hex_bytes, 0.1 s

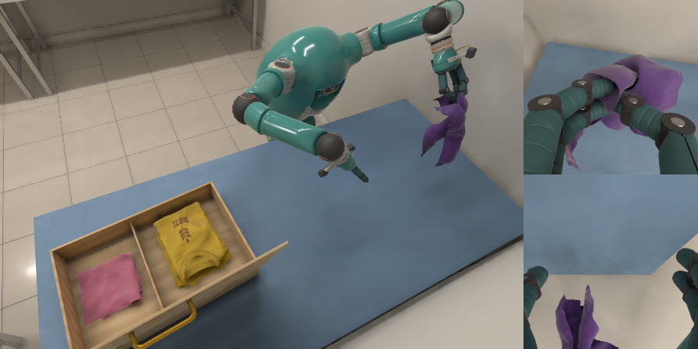R 328 761 584, 51 77 37, -57 -1 82, 120, tips 0 -69 145, 12 68 147, -12 68 147. L 626 586 719, 41 66 -62, -84 2 -54, 0, tips 0 5 143, 12 -5 145, -12 -7 145. Base. Camera 1030, 4 82 57, 100 -5 0

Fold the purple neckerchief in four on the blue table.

8098057E97F37C580B08580080080080080080080080080083C82578781282280BFFF800800800800800800800800800800800800
